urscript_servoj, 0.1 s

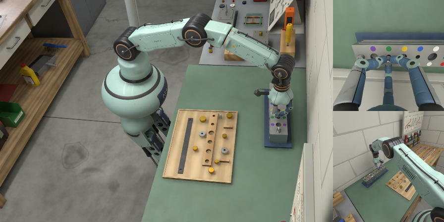R joints 15 59 50 1 67 -78, 652 -172 100, -1 0 -100, 45 89 -1, 8, tips 0 -13 146, 10 6 146, -10 6 146. Torso joints 318. Base. Camera 614 -1221 1270, -27 63 -72, 96 23 -16
servoj([0.2538, 1.0288, 0.8738, 0.0132, 1.1751, -1.3591])
rq_move(241)
set_thumb([0.000, -0.013, 0.146])
set_index([0.010, 0.006, 0.146])
set_middle([-0.010, 0.006, 0.146])
set_torso([0.318])
set_base([0.000, 0.000, 0.0000])

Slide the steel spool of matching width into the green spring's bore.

servoj([0.2523, 1.0393, 0.8674, 0.0133, 1.1709, -1.3575])
rq_move(255)
set_thumb([0.000, -0.002, 0.140])
set_index([-0.005, -0.001, 0.137])
set_middle([0.004, -0.003, 0.137])
set_base([0.000, 0.000, -0.0001])
